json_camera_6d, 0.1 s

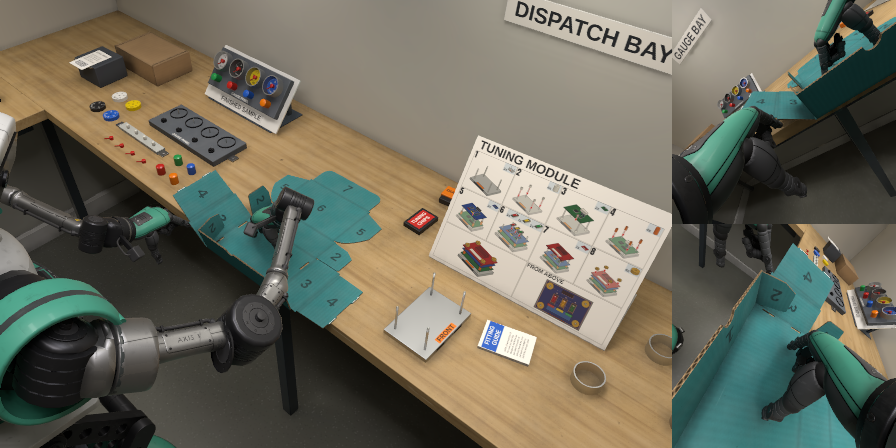R -162 54 1402, 1 73 68, -64 -52 56, 70, tips 15 -11 122, 14 105 124, 6 44 74, -10 40 66, -22 39 60. L -386 39 1413, 25 47 85, -57 78 -27, 69, tips 15 12 123, 15 -100 126, 6 -43 74, -10 -41 66, -22 -39 60. Base. Camera 1886, 0 -73 -68
{"right": {"position": [-0.162, 0.054, 1.402], "rotation": [-0.765, 0.440, -0.470, -0.644, -0.516, 0.564], "gripper": 0.070, "thumb": [0.015, -0.011, 0.122], "index": [0.014, 0.105, 0.124], "middle": [0.006, 0.044, 0.074], "ring": [-0.010, 0.040, 0.066], "little": [-0.022, 0.039, 0.060]}, "left": {"position": [-0.386, 0.039, 1.413], "rotation": [0.784, 0.417, -0.461, -0.570, 0.777, -0.266], "gripper": 0.069, "thumb": [0.015, 0.012, 0.123], "index": [0.015, -0.100, 0.126], "middle": [0.006, -0.043, 0.074], "ring": [-0.010, -0.041, 0.066], "little": [-0.022, -0.039, 0.060]}, "base": [0.000, 0.000, 0.000]}

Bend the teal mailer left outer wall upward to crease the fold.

{"right": {"position": [-0.160, 0.061, 1.406], "rotation": [-0.762, 0.440, -0.475, -0.648, -0.517, 0.559], "gripper": 0.055, "thumb": [0.012, -0.007, 0.123], "index": [0.016, 0.101, 0.125], "middle": [0.006, 0.044, 0.074], "ring": [-0.010, 0.040, 0.067], "little": [-0.021, 0.039, 0.060]}, "left": {"position": [-0.369, 0.029, 1.386], "rotation": [0.732, 0.462, -0.501, -0.646, 0.704, -0.296], "gripper": 0.072, "thumb": [0.015, 0.012, 0.123], "index": [0.015, -0.110, 0.122], "middle": [0.006, -0.043, 0.074], "ring": [-0.010, -0.041, 0.066], "little": [-0.021, -0.039, 0.059]}, "base": [0.000, 0.000, 0.000]}
